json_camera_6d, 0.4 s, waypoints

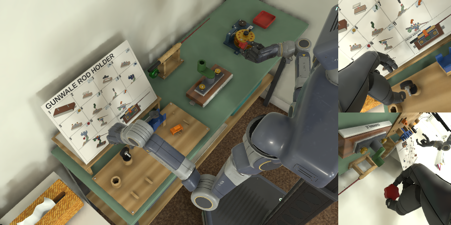R 340 -291 1451, -77 -53 36, -62 76 -19, 19, tips 15 23 124, 15 69 125, 6 45 63, -10 43 56, -22 42 51. L -170 109 1239, 0 54 84, 78 53 -34, 56, tips 15 -11 124, 23 -82 126, 6 -82 125, -10 -41 66, -21 -39 59. Base. Camera 1252, 0 -55 -83
{"right": {"position": [0.340, -0.291, 1.451], "rotation": [0.170, 0.367, 0.915, -0.620, 0.761, -0.190], "gripper": 0.019, "thumb": [0.015, 0.023, 0.124], "index": [0.015, 0.069, 0.125], "middle": [0.006, 0.045, 0.063], "ring": [-0.010, 0.043, 0.056], "little": [-0.022, 0.042, 0.051]}, "left": {"position": [-0.170, 0.109, 1.239], "rotation": [0.630, -0.652, 0.421, 0.777, 0.527, -0.345], "gripper": 0.056, "thumb": [0.015, -0.011, 0.124], "index": [0.023, -0.082, 0.126], "middle": [0.006, -0.082, 0.125], "ring": [-0.010, -0.041, 0.066], "little": [-0.021, -0.039, 0.059]}, "base": [0.000, 0.000, 0.000]}

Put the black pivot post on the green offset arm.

{"right": {"position": [0.340, -0.291, 1.451], "rotation": [0.169, 0.367, 0.914, -0.620, 0.761, -0.191], "gripper": 0.003, "thumb": [0.018, 0.052, 0.114], "index": [0.019, 0.041, 0.115], "middle": [0.006, 0.045, 0.063], "ring": [-0.011, 0.044, 0.056], "little": [-0.022, 0.042, 0.051]}, "left": {"position": [-0.177, 0.123, 1.242], "rotation": [0.628, -0.650, 0.428, 0.779, 0.525, -0.344], "gripper": 0.056, "thumb": [0.015, -0.010, 0.124], "index": [0.023, -0.083, 0.126], "middle": [0.006, -0.082, 0.125], "ring": [-0.010, -0.041, 0.066], "little": [-0.021, -0.039, 0.059]}, "base": [0.000, 0.000, 0.000]}
